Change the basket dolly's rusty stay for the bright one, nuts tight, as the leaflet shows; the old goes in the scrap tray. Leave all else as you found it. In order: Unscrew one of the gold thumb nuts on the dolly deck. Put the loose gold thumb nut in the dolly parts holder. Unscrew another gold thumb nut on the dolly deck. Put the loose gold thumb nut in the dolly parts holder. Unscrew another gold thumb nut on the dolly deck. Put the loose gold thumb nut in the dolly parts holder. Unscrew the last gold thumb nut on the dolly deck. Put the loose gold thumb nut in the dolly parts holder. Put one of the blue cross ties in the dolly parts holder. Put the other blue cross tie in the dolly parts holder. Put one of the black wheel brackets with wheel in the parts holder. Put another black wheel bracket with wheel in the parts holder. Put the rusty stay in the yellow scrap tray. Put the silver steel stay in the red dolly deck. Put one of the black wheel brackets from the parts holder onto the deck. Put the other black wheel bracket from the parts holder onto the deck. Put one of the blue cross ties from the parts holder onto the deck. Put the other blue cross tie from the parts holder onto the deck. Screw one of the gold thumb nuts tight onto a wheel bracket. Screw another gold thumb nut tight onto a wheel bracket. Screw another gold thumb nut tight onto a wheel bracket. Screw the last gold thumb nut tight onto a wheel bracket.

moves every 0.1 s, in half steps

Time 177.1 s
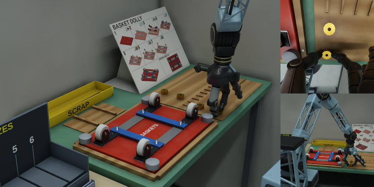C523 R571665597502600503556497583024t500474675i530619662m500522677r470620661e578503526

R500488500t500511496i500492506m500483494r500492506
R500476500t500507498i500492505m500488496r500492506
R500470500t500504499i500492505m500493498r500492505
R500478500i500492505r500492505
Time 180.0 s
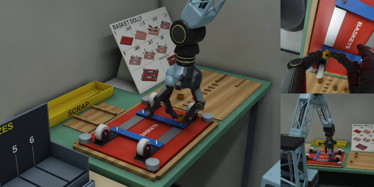C523 R533653562497600501406497533024t500474676i530595676m500522678r470598676e584492510

R500512500
R500514500
R500512500501500502500
R500508500
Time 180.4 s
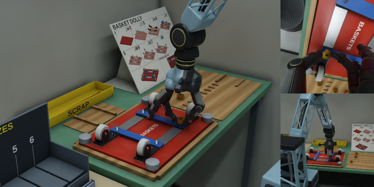C523 R533656562496600501406496533024t500474676i530595676m500521678r470598676e583493512

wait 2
R500504500t500509497m500487496r500499500
Rt500503499m500496499
Rt500499500m500501500r500501500
R500502500r500501500
R500500500t500499500
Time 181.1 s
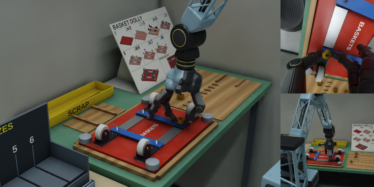C523 R533656562496600501406496533027t500473676i530595676m500523678r470598676e583493512

R499498498t500499500m500501500
R493500481499500496500t500497500m500503500
R493502462497500492500t500493500i500510495m500508500r500509495
R521502457t500494500i500519489m500507500r500515491
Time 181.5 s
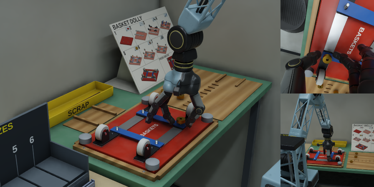C523 R532656557499600500405499533036t500468676i530600674m500528678r470602673e581493510

R549500472t500497500i500520488m500504500r500519487
R540498511i500518488r500517488
R508500546i500512491r500512491
R516502564499502498500i500508494r500507494
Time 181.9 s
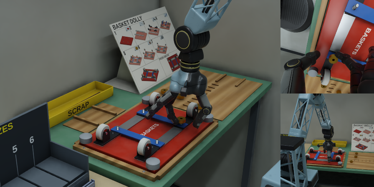C523 R537656559499600500405499531047t500467676i530621660m500537679r470623659e584492510

R533500565r500503497
R481500555i500502498m500489498r500502498
R410500545m500486497r500505496
R415502505i500501499m500495499
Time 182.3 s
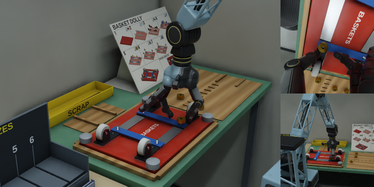C523 R532656569500600500406500533040t500467676i530622659m500530678r470622659e581496516

R471500459i500504496m500501500r500502498
R482498436t500503500
R463500437
R515500446t500509499i500503498
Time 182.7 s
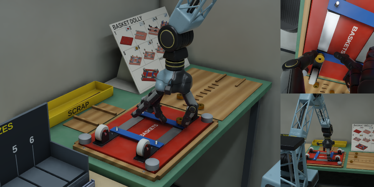C523 R525657559500600500405500533047t500460677i530622659m500530678r470624657e577495512

R588498456t500512498
R588498496t500506499
R531500540t500501500
R518504562t500499500
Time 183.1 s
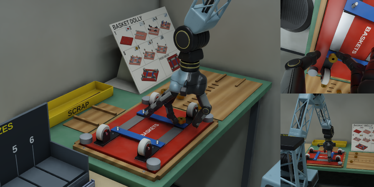C523 R537656558499600500405499532045t500468676i530624657m500537679r470624657e584492510

R533500558m500493499
R483498553m500490499
R408500545m500487498
R413502507m500495499
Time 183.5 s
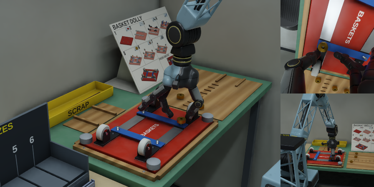C523 R529656570500600500406500533040t500466676i530625657m500529678r470624657e581496516

R471502459m500500501
R484498436m500502501
R464500434
R514500444t500508499
